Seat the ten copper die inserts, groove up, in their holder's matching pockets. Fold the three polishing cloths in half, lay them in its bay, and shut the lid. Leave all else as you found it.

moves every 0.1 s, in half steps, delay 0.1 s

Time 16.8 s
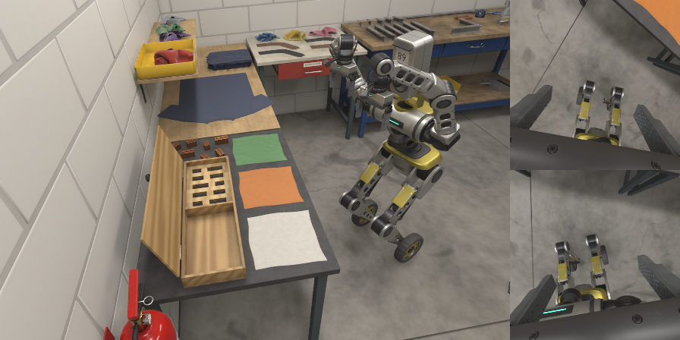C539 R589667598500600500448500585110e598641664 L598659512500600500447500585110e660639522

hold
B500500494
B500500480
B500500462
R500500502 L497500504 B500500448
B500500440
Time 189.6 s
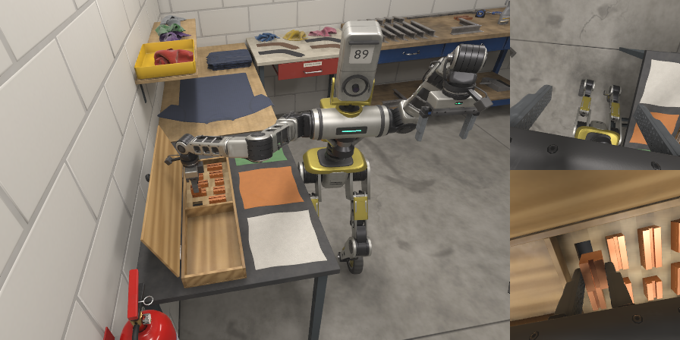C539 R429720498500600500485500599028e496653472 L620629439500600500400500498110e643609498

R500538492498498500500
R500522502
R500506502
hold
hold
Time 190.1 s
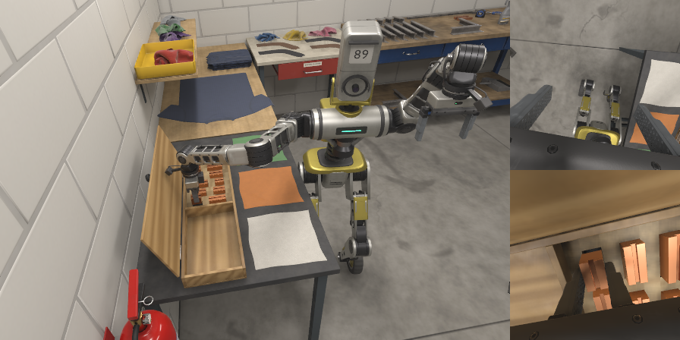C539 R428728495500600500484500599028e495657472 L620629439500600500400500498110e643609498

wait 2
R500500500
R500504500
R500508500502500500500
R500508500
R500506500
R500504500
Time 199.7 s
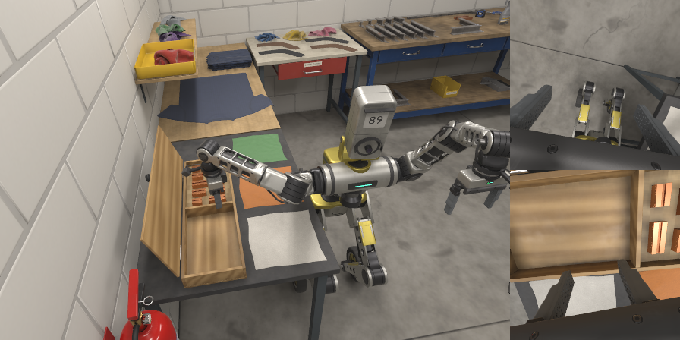C539 R455703464500600501472500596060e520669440 L640672413500600500401500485110e655651475

B500500474
R500500502 B500500467
B500500460
L498500500 B500500454
B501500447
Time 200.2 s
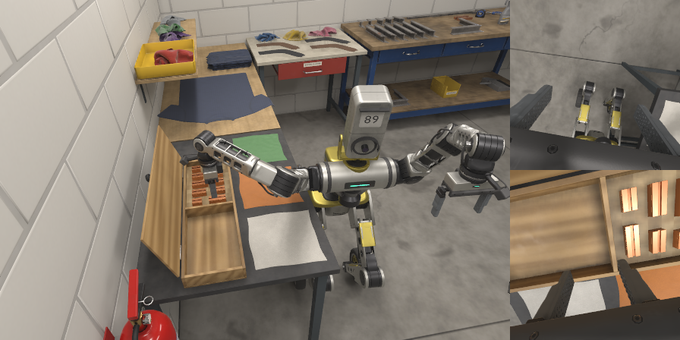C539 R450703479500600500482500598060e512669448 L629671409500600500400500495110e650651468

B501500441
R498500502 B500500436
B500500431
R500500502 B500500427
B500500424
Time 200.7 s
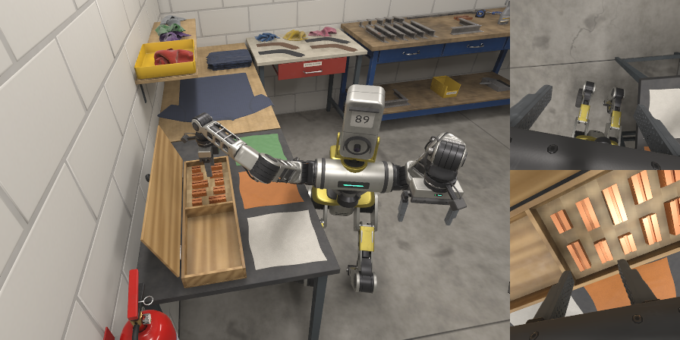C539 R445703512500600500505500600060e498669468 L603671403500600500402500518110e637651456

B500500421
B500500418
L498500500 B500500417
B500500417
B500500417
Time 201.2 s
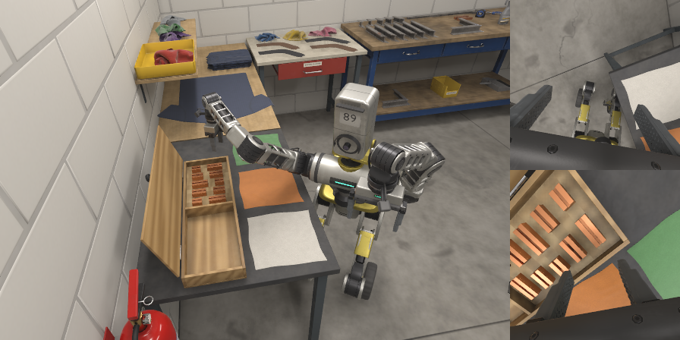C539 R450703555500600500534500594060e487669497 L567671404500600500411500546110e616651444

B500500417
B500500419
B500500421
B500500424
B500500428
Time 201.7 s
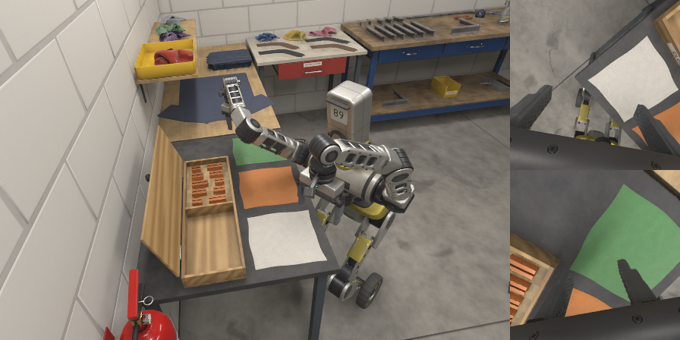C539 R470703599500600500564500577060e486669535 L530671417500600500432500573110e587651440

B500500432
B500500437
B500500443
L502500498 B500500449
B500500454
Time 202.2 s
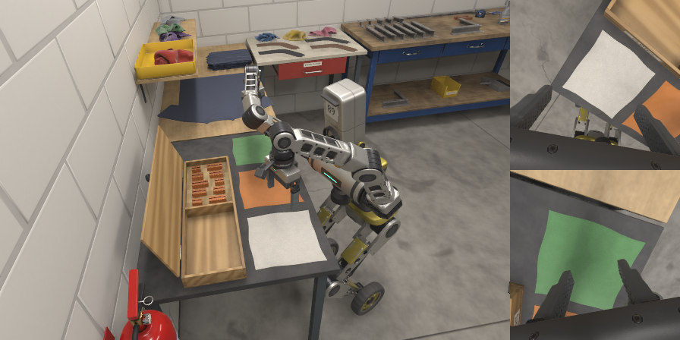C539 R491703624500600500579500561060e491669555 L510671433500600500450500586110e572651441

B500500461
R498500498 B500500469
R498500498 B500500476
B500500483
R498500500 L500500498 B500500491
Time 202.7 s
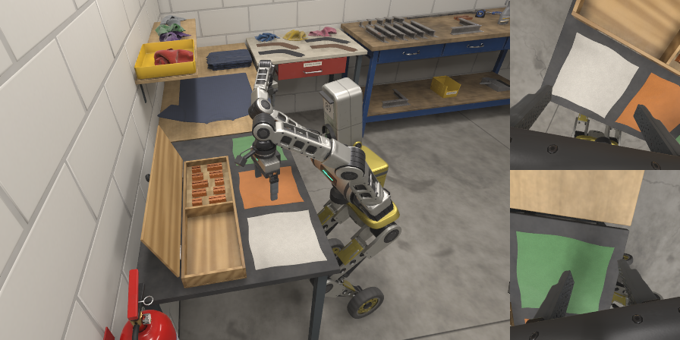C539 R507703636500600500587500549060e498669569 L499671445500600500463500593110e562651444

hold
hold
hold
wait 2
R500498500
R500492500e500492500 Le505490495
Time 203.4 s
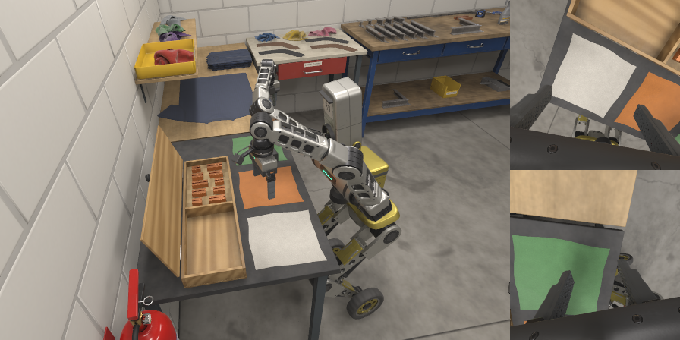C539 R508703637500600500588500548060e498669569 L498671445500600500464500593110e561651444

R500486500e500486500 L500502500e510482492
R500482500e500482500 Le512476490
R500480500e500478500 Le512474490
R500476500e500474500 Le514470488
R500470500e500470500 Le514466488
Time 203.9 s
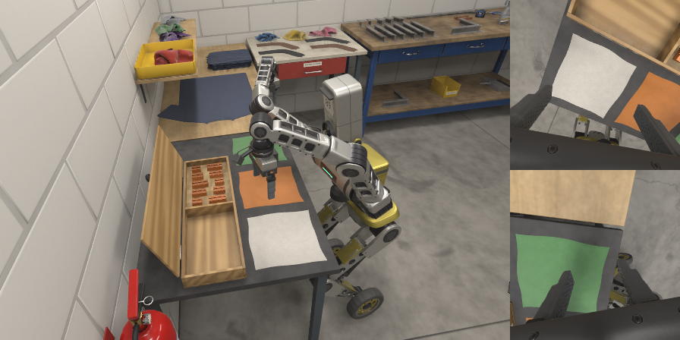C539 R508698637500600500588500548060e498664569 L498672446500600500464500593110e564645442

R500466500e500466500 Le515462486
R500464500e500462500 Le513460486
R500462500e500460500 Le513458486
R500458500e500458500 Le511458486
R500456500e500458500 Le509458485
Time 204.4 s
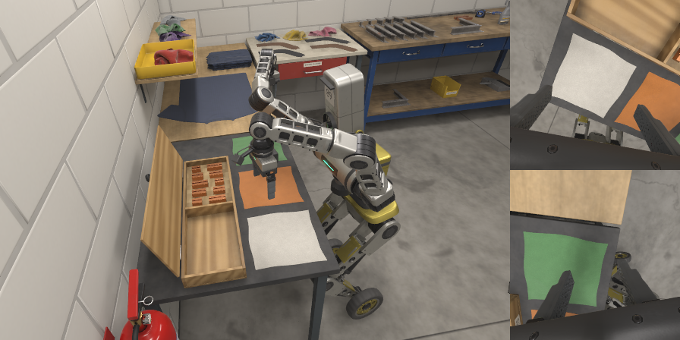C539 R508689637500600500588500548060e498656569 L498672446500600500464500593110e567637439

R500456500e500458500 Le508460487
R500458500e500458500 Le506460489
R500458500e500458500 Le506460489
R500458500e500458500 Le504460491
R500460500e500458500 Le502462490
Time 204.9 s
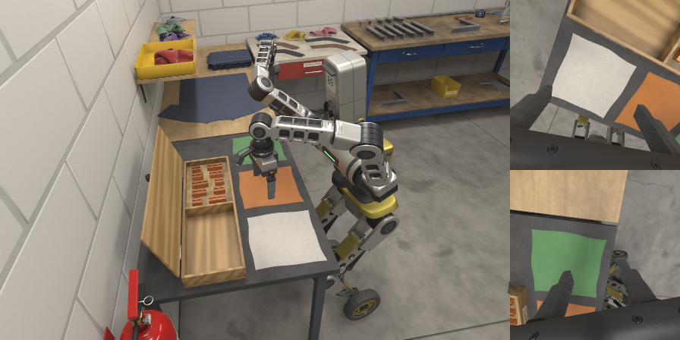C539 R508677637500600500588500548060e498644569 L498672445500600500463500593110e569625436

R500462500e500460500 Le502462490
R500466500e498464500 Le500464492
R500470500e498468500 Le499470494
R500474500e500472500 L500498500e499476496
R500476500e500476500 L500498500e499480496
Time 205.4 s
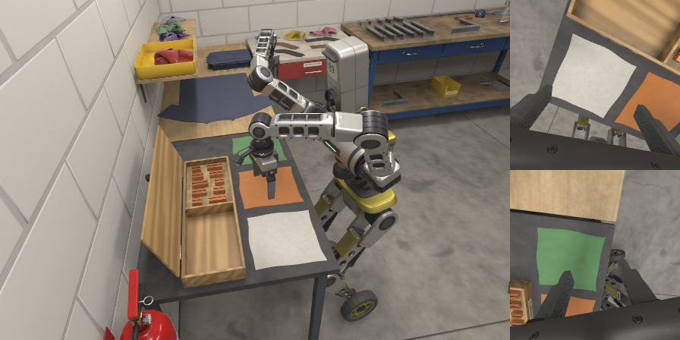C539 R508667637500600500588500548060e498632569 L498672445500600500463500593110e569614433

R500480500e500482500 Le499484496
R500486500e500486500
R500492500 L500498500
R500496500
hold
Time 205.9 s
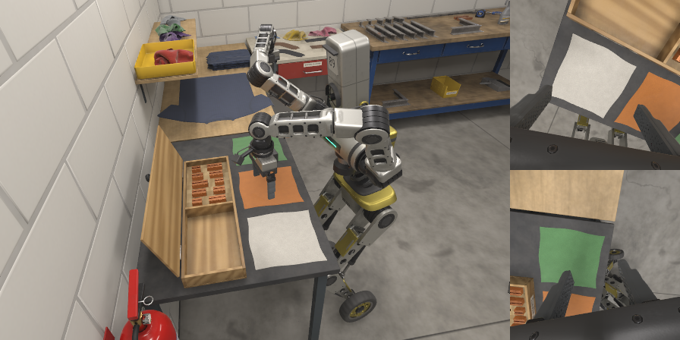C539 R508663637500600500588500548060e498629569 L498672445500600500463500593110e569612433

R500498500
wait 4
R498502500500500502500
R498504502499498504500
R496506501499498506500e495504503
R495510503500498508500e493510507
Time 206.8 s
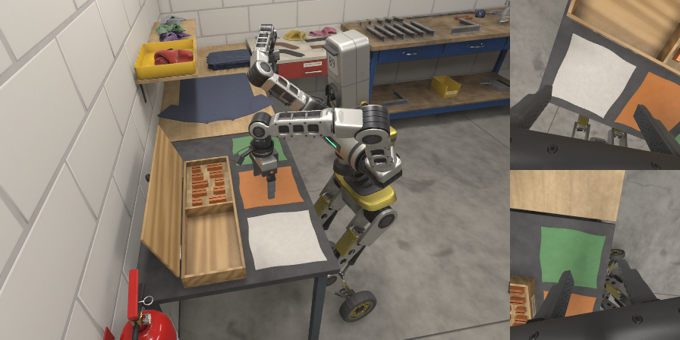C539 R507663637499600500587501549060e498629569 L498671445500600500464500593110e569612433

R495512503500496510500e493510507
R493512505500496512500e495510507
R493512507502496513500e492510509
R493514507503496515500e492512509
R490512508503496517500e492514509
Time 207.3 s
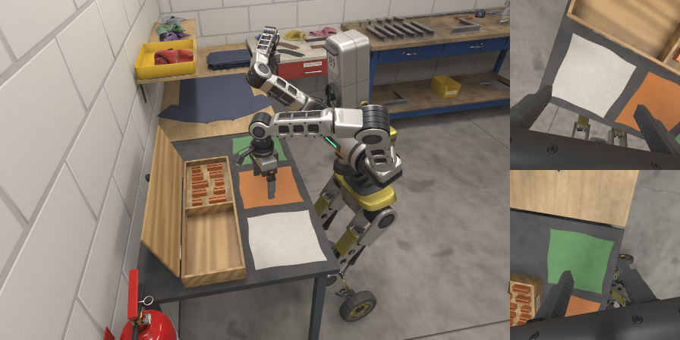C539 R506666638489599500585509552060e496632571 L498671445500600500464500593110e569612433

R490512510505494519500e492516513
R492512513508494522500e490518512
R491510517512494523500e490518512
R492508519514494523500e489520514
R494504521516494523500e489522516
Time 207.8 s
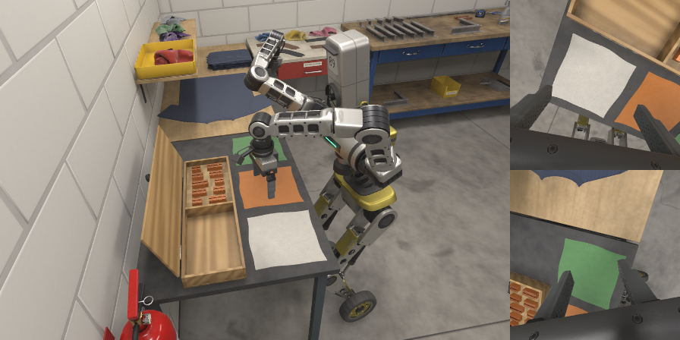C539 R503670642471595506579521557060e494636574 L498671446500600500464500593110e569612433

R496500524522492524500e491522517
R499494528526492523500e491524517
R502490531530494524500e490526519
R506484532536494523500e490528521
R512476533543494520500e490530521
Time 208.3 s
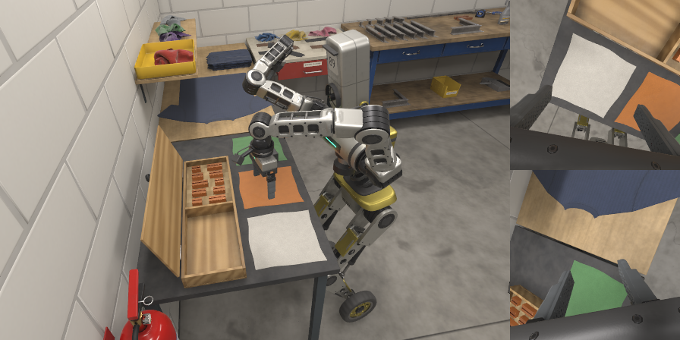C539 R503669649448581525569523568060e491644580 L498671445500600500464500593110e569612433

R516466534547494519500e492530521
R522458533554496516500e494532523
R527450528559496513500e494532523
R530442522564498508500e496532524
R527434517566500504500e496538524
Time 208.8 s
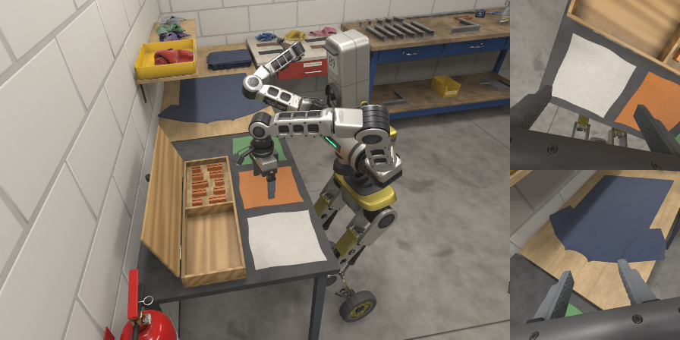C539 R508659657436556553564500577060e489651585 L498671445500600500463500593110e569612433

R521428510569500499500e494542519
R508424501568498496500e494548519
R491420492566496494500e496556520
R470420484562492493500e497560516
R452424473560486493500e497566514
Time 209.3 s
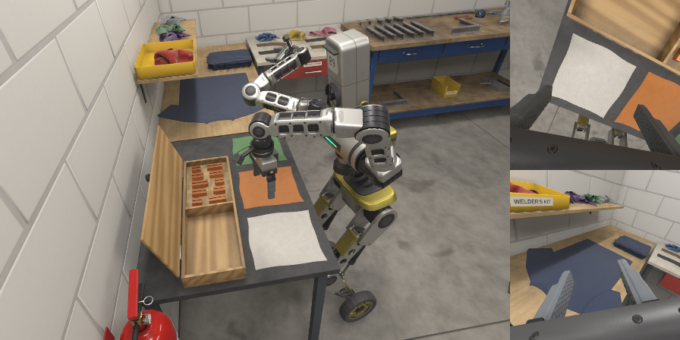C539 R512639659436515575562453563060e488663590 L498671445500600500464500593110e569612433

R438430460558482493500e503570515 Le500500500
R433438447556478492500e509570518
R427448431555472490500e511566518
R424460419553468490500e516568521
R422476406551464487500e520566522
